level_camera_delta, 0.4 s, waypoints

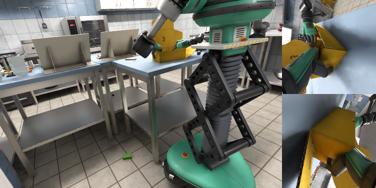R 292 193 1312, -22 35 91, -96 6 -26, 0, tips 17 37 106, 19 51 109, 7 45 62, -10 43 56, -22 42 51. L 105 222 1211, -8 88 46, -98 2 -20, 6, tips 14 -33 124, 21 -55 125, 4 -55 124, -13 -60 121, -28 -58 109. Base. Camera 1117, -4 40 91, 100 9 0

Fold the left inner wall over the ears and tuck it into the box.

R502517502505500501501t503513493i503488492m500500501r500500500l501499500 L499517502505500502494t501495499i499505498m500502500r500501500l500499500 B500500500
